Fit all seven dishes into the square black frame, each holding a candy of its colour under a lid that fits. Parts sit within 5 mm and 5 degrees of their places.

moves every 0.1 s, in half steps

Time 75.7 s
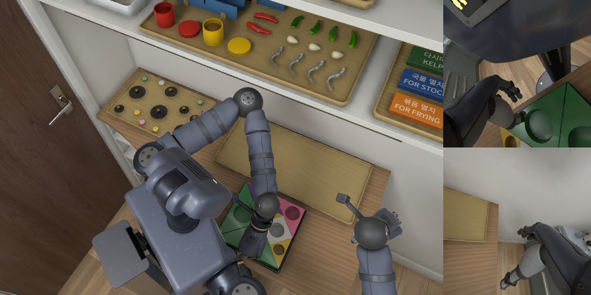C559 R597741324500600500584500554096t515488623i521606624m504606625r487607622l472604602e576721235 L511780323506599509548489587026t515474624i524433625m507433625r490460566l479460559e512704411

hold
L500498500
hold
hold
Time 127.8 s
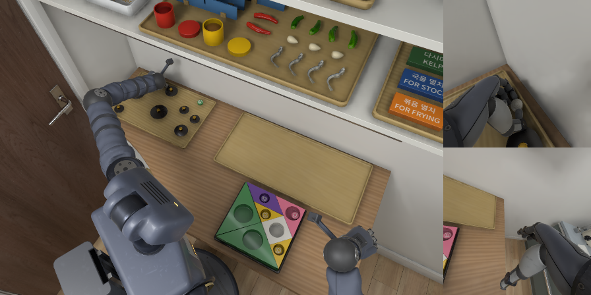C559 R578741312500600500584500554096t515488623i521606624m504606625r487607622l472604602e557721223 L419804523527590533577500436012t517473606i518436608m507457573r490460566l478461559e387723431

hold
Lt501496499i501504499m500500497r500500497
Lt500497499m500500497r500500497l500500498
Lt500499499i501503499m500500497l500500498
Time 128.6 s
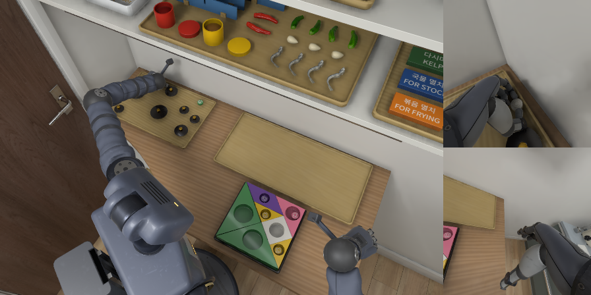C559 R578741312500600500584500554096t515488623i521606624m504606625r487607622l472604602e557721223 L419804522527590533577500436011t518473606i518436608m507457567r490459560l479460554e387723431

L489498489500516500500
L480498483500526500500
L477500480500532500500
L480500480500532500500
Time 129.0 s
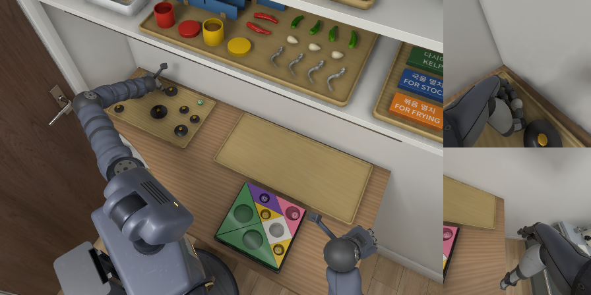C559 R578741312500600500584500554096t515488623i521606624m504606625r487607622l472604602e557721223 L415803519533591527562501422011t518473606i518435608m507457567r490459560l479460554e379722427

L483500483500526500500
L489500489500516500500
hold
L500500500500502500500
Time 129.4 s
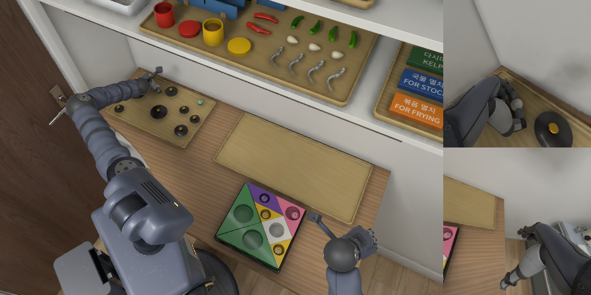C559 R578741312500600500584500554096t515488623i521606624m504606625r487607622l472604602e557721223 L413803516535591523554501416011t517473606i518435608m507457567r490459560l479460554e375720424

hold
hold
Li500502499m500500501
Lt501500500i500501500m500500501
Lt500502500i500498500m500500499
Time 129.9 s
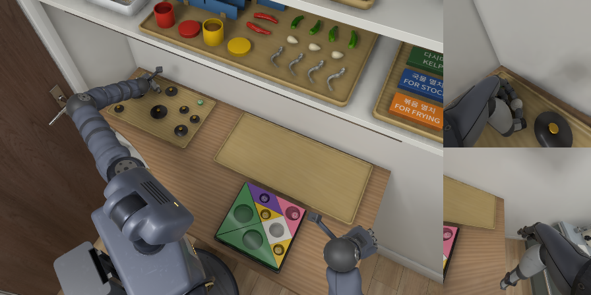C559 R578741312500600500584500554096t515488623i521606624m504606625r487607622l472604602e557721223 L413803517535591523554501416011t518473606i517435608m507457568r490459560l479460554e375720424

Lt500503501i500497500m500500499
Lt499505500i500495500
Lt499503500i499495500m500500502r500500501l500500501
Lm500500504r500500502l500500502
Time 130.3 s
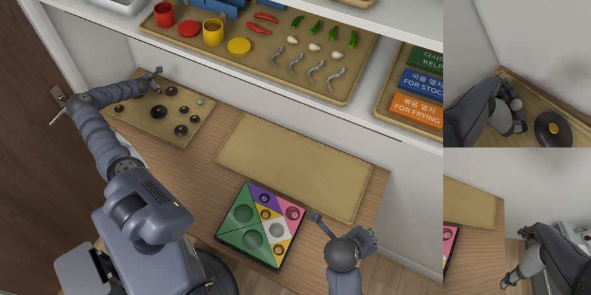C559 R578741312500600500584500554096t515488623i521606624m504606625r487607622l472604602e557721223 L413804517535591523554501416019t517477607i517430608m507457568r490459561l479460555e375720424

Lm500500506r500501503
Lr500501503l500500502
Lm500500503r500500502l500500502
L500500500494500506500r500500502
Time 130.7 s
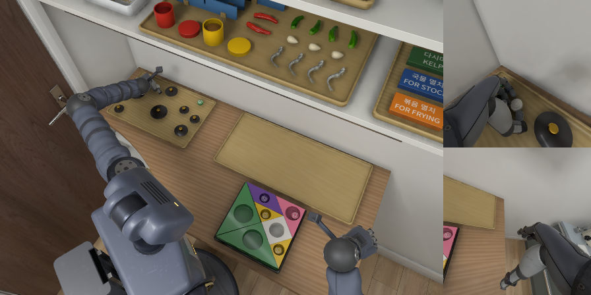C559 R578741312500600500584500554096t515488623i521606624m504606625r487607622l472604602e557721223 L413804516535591523554501416019t517477607i517429608m507457573r490460564l478460558e375720424

L501500499486500520500m500500501r500500502
L503498500480500531500l500501501
L503498500477500537500
L503500500477500534500
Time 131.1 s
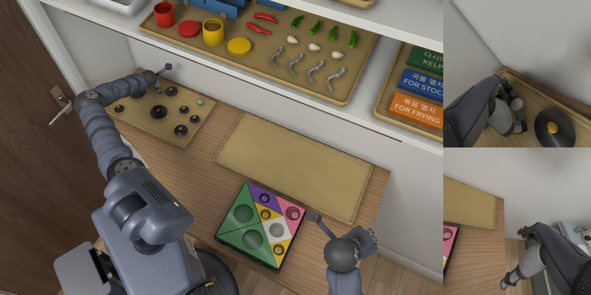C559 R578741312500600500584500554096t515488623i521606624m504606625r487607622l472604602e557721223 L413804516513599508554500416019t517477607i517429608m507457574r490460566l478461559e380721427

L503500500480500531500l501500501
L500500500486500523500
hold
L500500500
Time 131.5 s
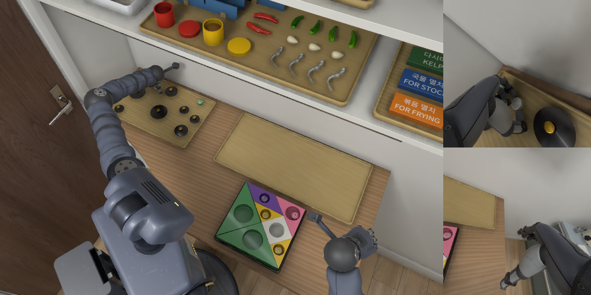C559 R578741312500600500584500554096t515488623i521606624m504606625r487607622l472604602e557721223 L412804516500600500554500416019t517477607i517429608m507457574r490460566l479461559e387723431

hold
hold
Lt501495500i501506500
hold
Li501506500
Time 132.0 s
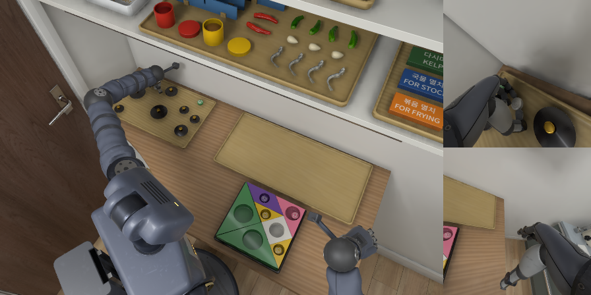C559 R578741312500600500584500554096t515488623i521606624m504606625r487607622l472604602e557721223 L412804516500600500554500416014t517474607i517433608m507457574r490460566l479461559e387723431

Li501506500
Lt499503499i500501499
Lt499500499i500503498m500500499r500500499l500500499
Lt500496498i501504497m500500497r500500497l500500497
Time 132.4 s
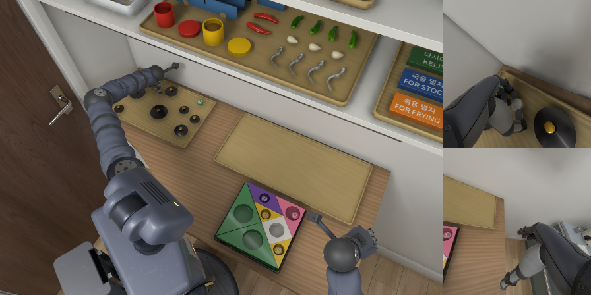C559 R578741312500600500584500554096t515488623i521606624m504606625r487607622l472604602e557721223 L412804516500600500554500416013t517475606i518436608m507457574r490460566l479461559e387723431

hold
Lt501494498i501505498m500500497r500500497
Lm500500497r500500497l501500498
Lt500496498i501507498m500500497l501499498
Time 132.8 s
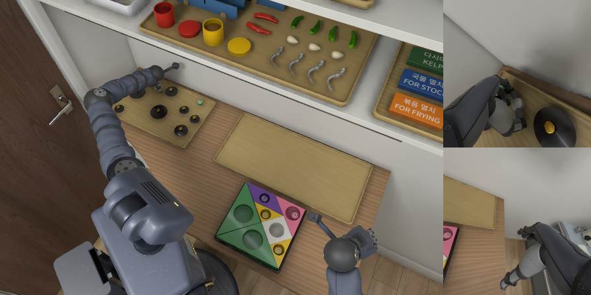C559 R578741312500600500584500554096t515488623i521606624m504606625r487607622l472604602e557721223 L412804516500600500554500416011t518472606i518435608m507457570r490460562l479460556e387723431

Lm500500497r500500497l501499498
Lm500500497r500500497l500500498
L500486500
L500464500m500500497r500499498l500500498
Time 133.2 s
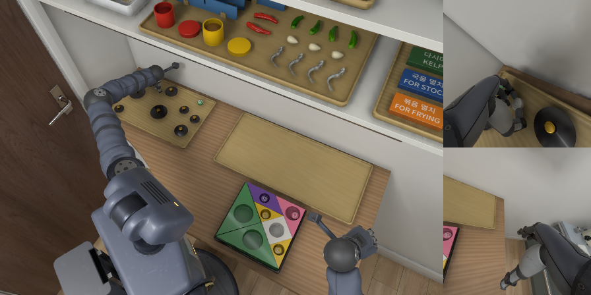C559 R578741312500600500584500554096t515488623i521606624m504606625r487607622l472604602e557721223 L412803516500600500554500416011t518472607i518436608m507457566r491460559l479460554e387723431

L504444493
L513432482499504501500
L530442459499510501500m500499498r499499499l500499499
L554466427500516500500
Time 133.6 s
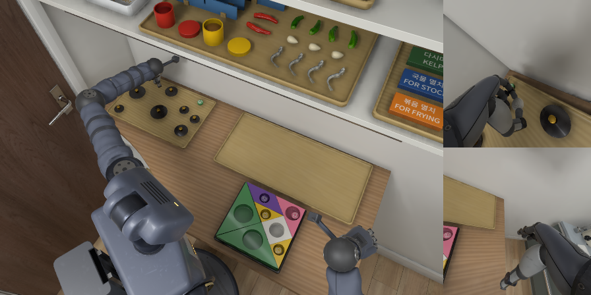C559 R578741312500600500584500554096t515488623i521606624m504606625r487607622l472604602e557721223 L415790511500600500551500414011t518472607i518436608m507456564r490459558l479460552e381721427

L568484404500520500500
L573490397500522500500m500499500r500499499l500499499
L574492396497524500500
L575492394497524500500
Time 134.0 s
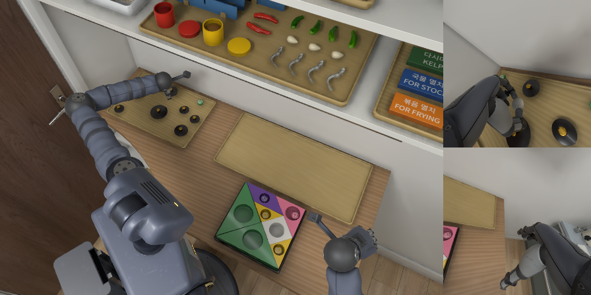C559 R578741312500600500584500554096t515488623i521606624m504606625r487607622l472604602e557721223 L431787490500600500536501407012t518472607i518436608m507455563r490458556l478458551e374719423

L574494396499524499500
L575496394499524499500
L575496394497524500500
L574496396499524501500
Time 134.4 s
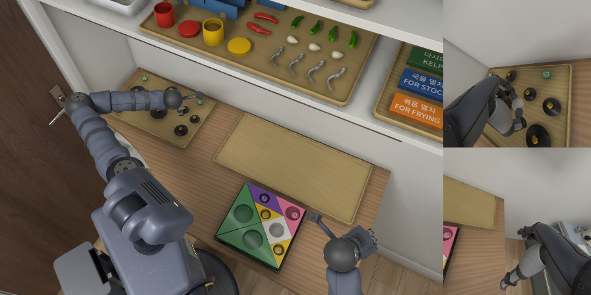C559 R578741312500600500584500554096t515488623i521606624m504606625r487607622l472604602e557721223 L447785467500600500519500402012t518472607i518436608m507455563r490458556l478458551e375719424

L575498397499524501500
L575498397497524500500
L574500396497524500500
L574500396500522500500
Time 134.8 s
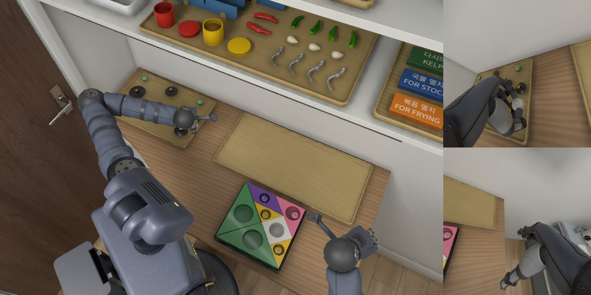C559 R578741312500600500584500554096t515488623i521606624m504606625r487607622l472604602e557721223 L463785444499600500501500400012t518472607i518436608m507455563r490458556l478458551e385721430

L575500397500522500500
L574502399497524500500e604494537
L574504399497524500500e624480532
L574502399500524500500e633492523
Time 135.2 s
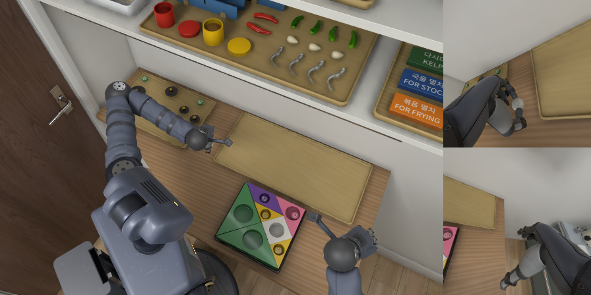C559 R578741312500600500584500554096t515488623i521606624m504606625r487607622l472604602e557721223 L480785422500600500484500401012t518472607i518436608m507455563r490458556l478458551e408722438

L573506394500524500500e640508511
L574506396500522500500e644514498
L574506399499522501500e640516485
L574508396497524500500e636516470
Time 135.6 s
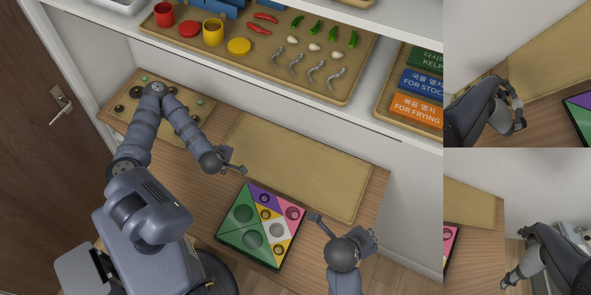C559 R578741312500600500584500554096t515488623i521606624m504606625r487607622l472604602e557721223 L496787399499600500467500406012t518472607i518436608m507455563r490458556l478458551e439724438

L574508396499524499500e635496460
L574508396499524499500e630484447
L574510396500524500500e626472434
L574510396500524500500e614486424
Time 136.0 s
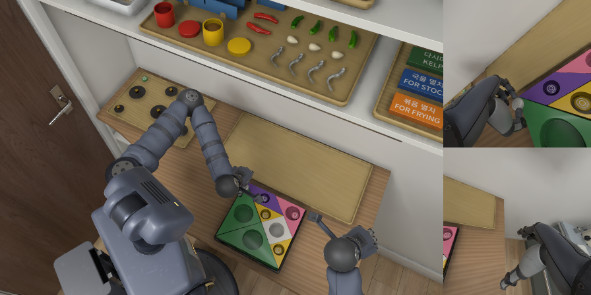C559 R578741312500600500584500554096t515488623i521606624m504606625r487607622l472604602e557721223 L512789377499600500451500413012t518472607i518436608m507455563r490458556l478458551e469722426

L573512397500524500500e594504427
L573512397499524499500e582512421
L568512401499522499500e571514421
L564512408499520499500e558514425
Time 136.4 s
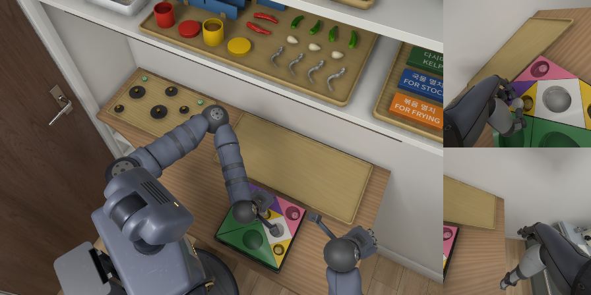C559 R578741312500600500584500554096t515488623i521606624m504606625r487607622l472604602e557721223 L528791354499600501436500423012t518472607i518436608m507455563r490458556l478458551e488723408

L553512425499518499500e543510438
L538510445499514499500e529506455
L524506468499508499500
L510504487
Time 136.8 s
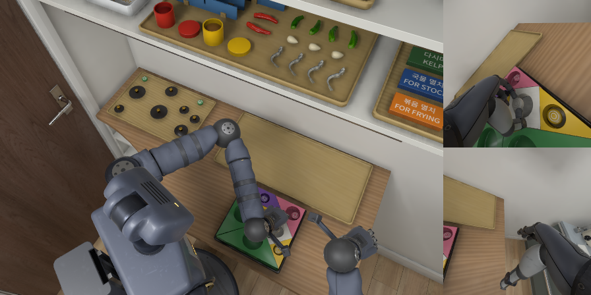C559 R578741312500600500584500554096t515488623i521606624m504606625r487607622l472604602e557721223 L537794341499600500429500430012t518472607i518436608m507455563r490458556l478458551e495725398

hold
hold
hold
hold
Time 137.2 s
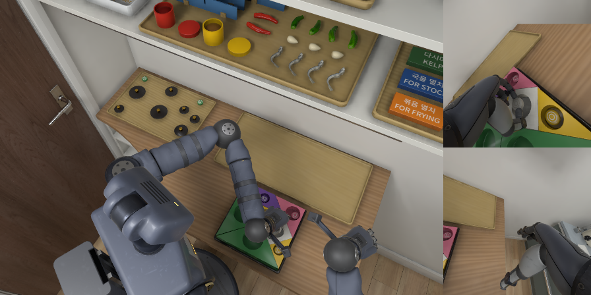C559 R578741312500600500584500554096t515488623i521606624m504606625r487607622l472604602e557721223 L537794341500600500429500430012t518472607i518436608m507455563r490458556l478458551e495725397

L497506500
L497514500
L499516501
L500514500
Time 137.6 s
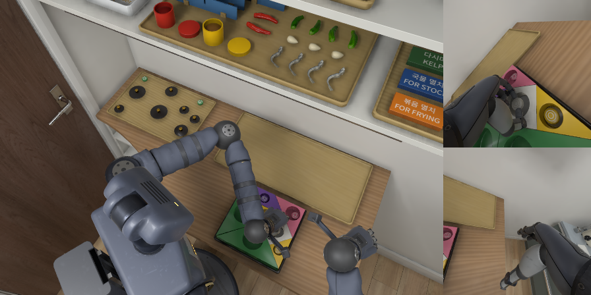C559 R578741312500600500584500554096t515488623i521606624m504606625r487607622l472604602e557721223 L537797341500600500429500430012t518472607i518436608m507455563r490458556l478458551e495727397

L500508500
hold
L500500500
hold
Lt500497499i500505498r500499500
Lt500499499i500502499
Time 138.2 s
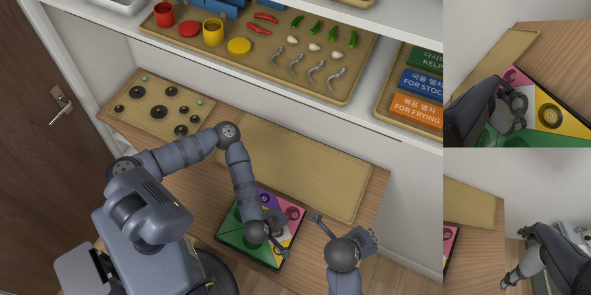C559 R578741312500600500584500554096t515488623i521606624m504606625r487607622l472604602e557721223 L537797341500600500429500430012t518472607i518436608m507455563r490458556l478458551e495728397

Lt500501500i500499500r500501500
Lt500502500i501498500r500501500
Lt499504500i500496500
Lt500505500i500496500
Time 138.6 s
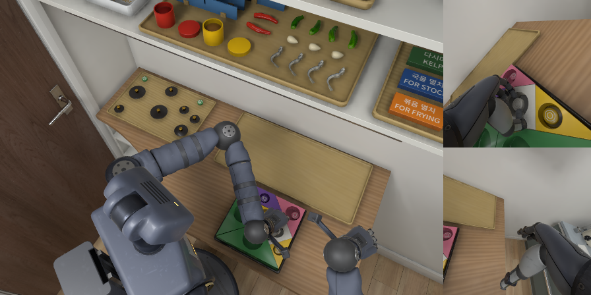C559 R578741312500600500584500554096t515488623i521606624m504606625r487607622l472604602e557721223 L537797341500600500429500430015t518474607i518433608m507455563r490458556l478458551e495728397

Lt499503500i499495500m500501505r500500503l500502504
Lm500501506r500501504l500501503
Li499498499m500500506r500501508l501502506
Lt499500500m500500506l500500503
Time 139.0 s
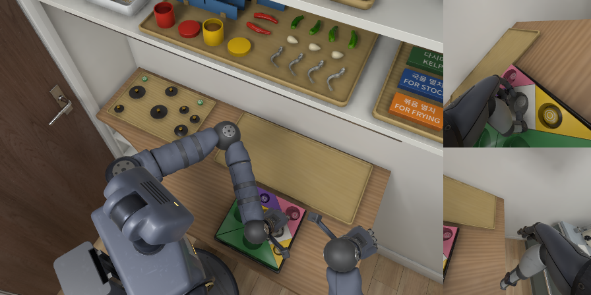C559 R578741312500600500584500554096t515488623i521606624m504606625r487607622l472604602e557721223 L537797341500600500429500430019t517477607i517429608m507456568r490459561l478460555e495727397

L500498500m500501505l500500503
L500482500r500500502l500500502
L500466500m500500502
L499460501r500500501
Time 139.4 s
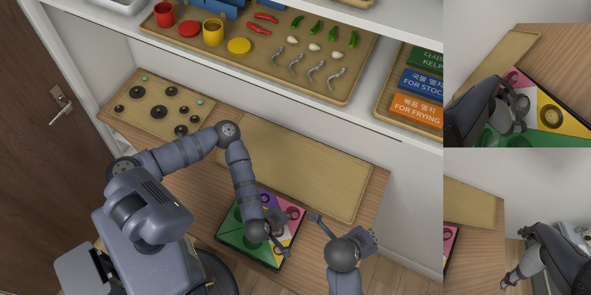C559 R578741312500600500584500554096t515488623i521606624m504606625r487607622l472604602e557721223 L537794341500600500429500430019t516477607i517428608m507457573r490460565l478460558e495726398

L499466501l500500501
L500480500i500501500
Ll500501501
hold
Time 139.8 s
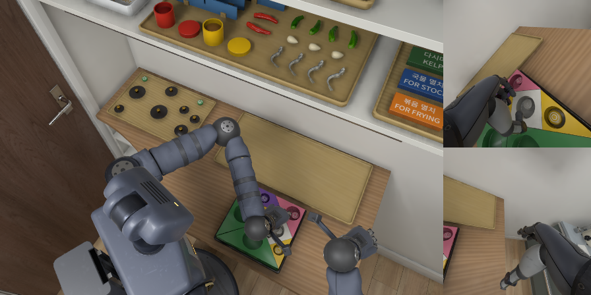C559 R578741312500600500584500554096t515488623i521606624m504606625r487607622l472604602e557721223 L537789341500600500429500430019t516477607i517429608m507456574r490460566l478461559e494723398

hold
L500498503500494500500l501500500
L500494503501488499500
L501496501500490500500e504496493
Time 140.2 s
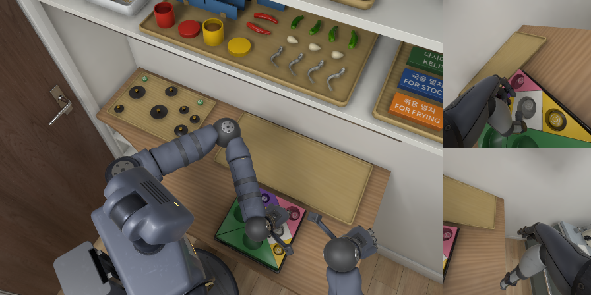C559 R578741312500600500584500554096t515488623i521606624m504606625r487607622l472604602e557721223 L537788342500600500433500426019t516477607i517429608m507456574r490460566l479461559e495724398

L500498500500496500500e503496494
Le501494499
hold
hold
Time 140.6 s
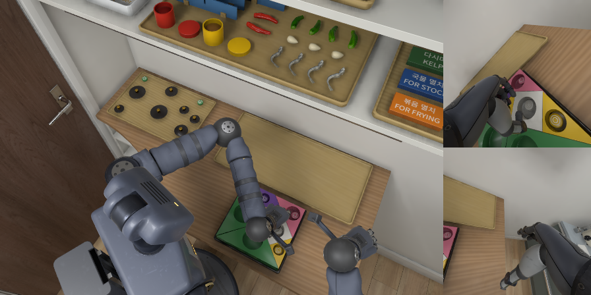C559 R578741312500600500584500554096t515488623i521606624m504606625r487607622l472604602e557721223 L537788342500600500433500426019t516477607i517429608m507456574r490460566l479461559e495723397

L500500500t501500500i500499500
Lt513494503i499491504m499500506r500501501
Lt536476501i500469509m498490532r500502515l500502505
Lt548457490i502443499m497447551r496477547l496493528
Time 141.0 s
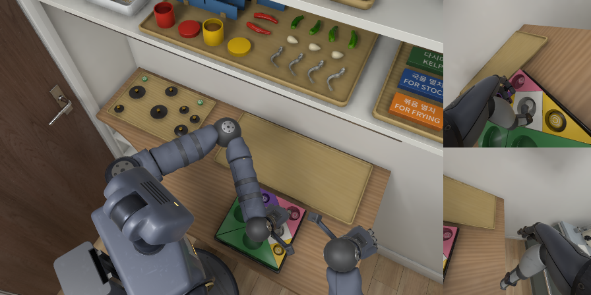C559 R578741312500600500584500554096t515488623i521606624m504606625r487607622l472604602e557721223 L537788342500600500433500426018t541465611i516409616m505454595r491462575l479462563e495723397

Lt538443475i506444489m498403529r492425548l487459544
Lt509441466i508460482m500402495r492396513l479422523
Lt491458474i508485490m501440476r496418485l481428500
Lt492481484i505494494m501488491r500471486l494460487
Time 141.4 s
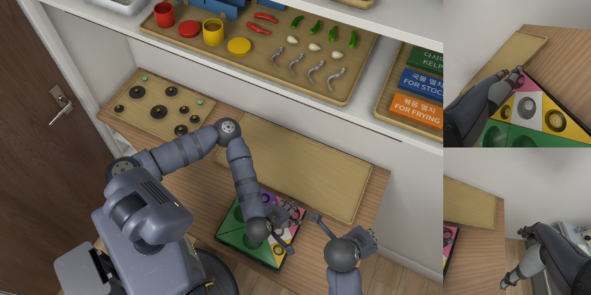C559 R578741312500600500584500554096t515488623i521606624m504606625r487607622l472604602e557721223 L537788342500600500433500426030t563400575i525359600m504350606r482360603l458387594e495723397

Lt494498500i499509508m500506504r501497498l500489492
Lt496515510i492537524m499544520r501521513l502502502
Lt486529515i491570528m500587501r504570511l507538513
Lt476541509i495578516m502592466r507594476l515572495
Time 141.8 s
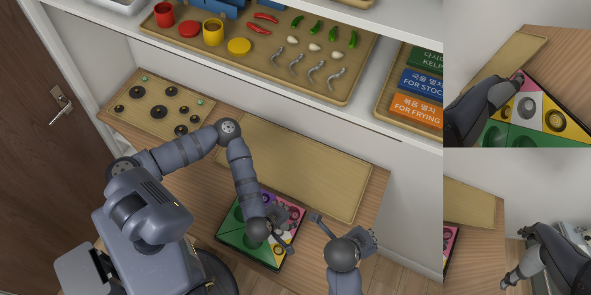C559 R578741312500600500584500554096t515488623i521606624m504606625r487607622l472604602e557721223 L537788342500600500433500426000t552418587i517408627m504420622r485409620l464406603e495723397

Lt468543496i500559501m503559453r506573451l516569468
Lt474531493i501526497m502519468r504529453l506540460
Lt486515494i500507498m501503490l504510474
Lt494505497i500502500m500501494r500500493l504500492
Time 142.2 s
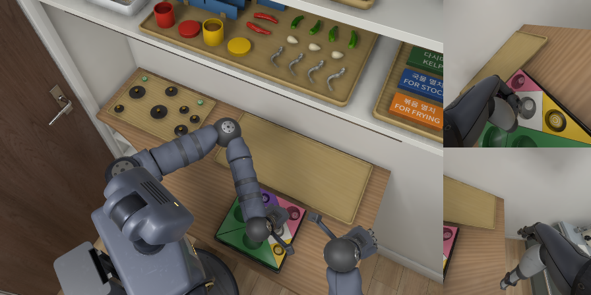C559 R578741312500600500584500554096t515488623i521606624m504606625r487607622l472604602e557721223 L537788342500600500433500426000t523454581i517449626m506456579r490460568l476462564e495723397

L501502501t497502499i500504499m500500495l502500495
L506514503t498502499m500500496r500500499l501499496
L510528501
L511532503
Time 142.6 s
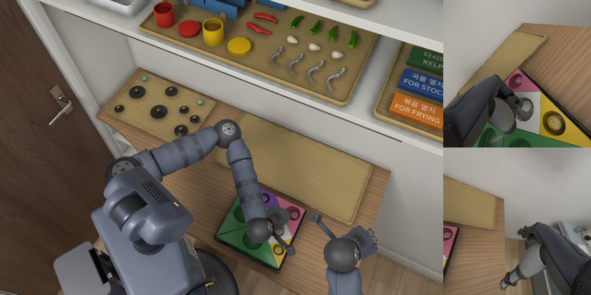C559 R578741312500600500584500554096t515488623i521606624m504606625r487607622l472604602e557721223 L539792342500600500433500426000t521455580i517452625m506456574r490460566l477461559e495724397

L510530504
L506522503
L503514500
hold
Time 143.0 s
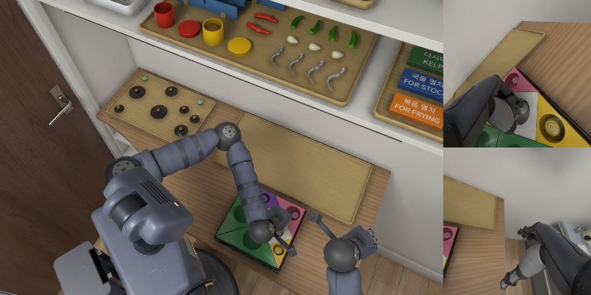C559 R578741312500600500584500554096t515488623i521606624m504606625r487607622l472604602e557721223 L540796342500600500433500426000t521456580i517453624m506457574r490460566l477461559e495727396

hold
L493506499
L489504497i500498501
L486504497
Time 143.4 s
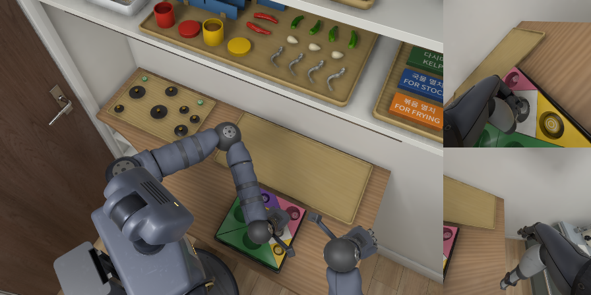C559 R578741312500600500584500554096t515488623i521606624m504606625r487607622l472604602e557721223 L539796342500600500433500426000t521456580i517453624m506457574r490460566l477461559e495727396

L487506499
hold
L494504500i499498501
L497498500
